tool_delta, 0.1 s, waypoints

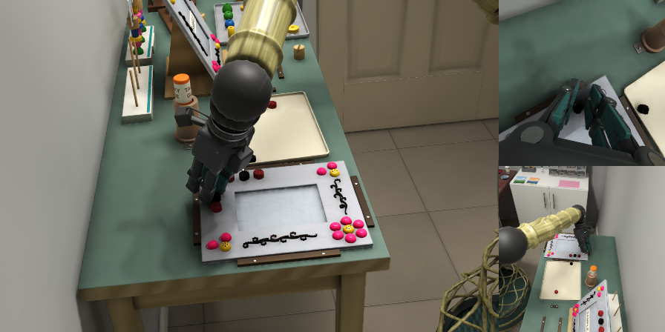R -112 654 863, -32 91 27, 64 -1 77, 22. Camera 1510, -4 58 81, 100 6 0

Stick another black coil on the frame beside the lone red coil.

R502500496
